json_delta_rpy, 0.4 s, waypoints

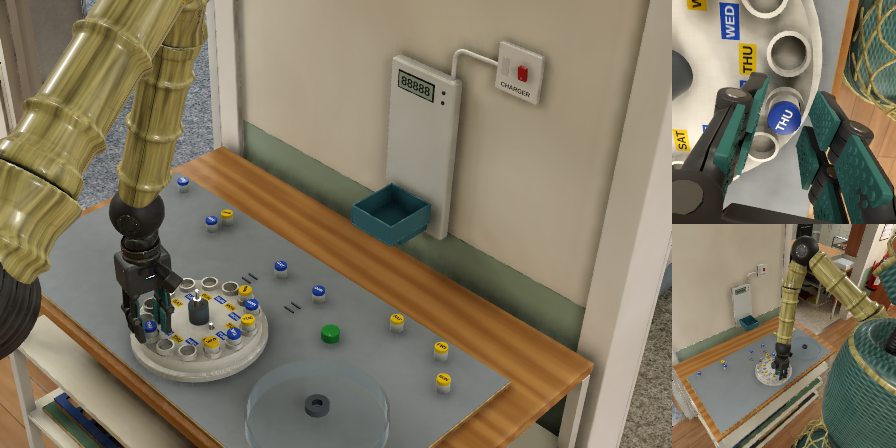R 490 -31 84, 0 0 -100, -94 35 0, 34. Base. Camera -396 -1066 1243, 66 48 -58, 60 -80 2

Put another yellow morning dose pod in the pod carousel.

{"arm": {"position": {"x": 5.3, "y": -7.4, "z": 30.7}}, "base": {"forward": 0.2, "left": 0.0, "turn_left": 0.0}}
